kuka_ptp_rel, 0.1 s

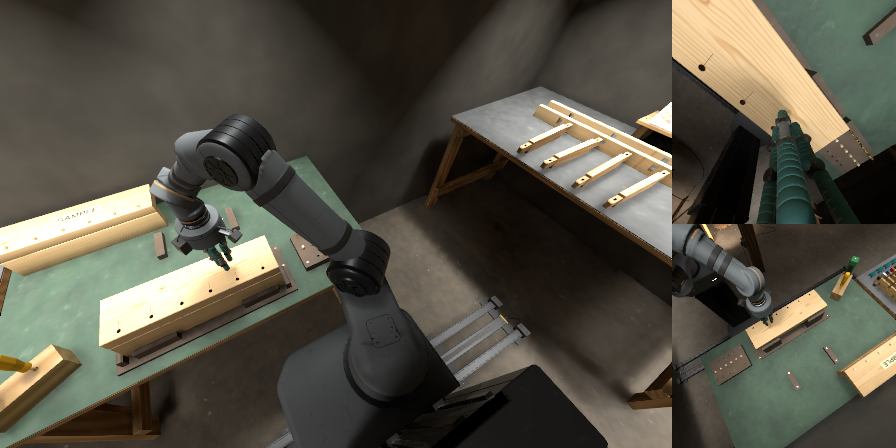R joints 12 -53 38 96 -15 54 -63, 510 231 192, 0 0 -100, 100 0 0, 20. Torso joints 859. Base. Camera 6 133 866, 55 -30 -78, -48 -88 0

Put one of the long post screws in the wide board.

PTP_REL {A1 1.97, A2 0.58, A3 -0.58, A4 0.92, A5 0.09, A6 -0.44, A7 -2.39}
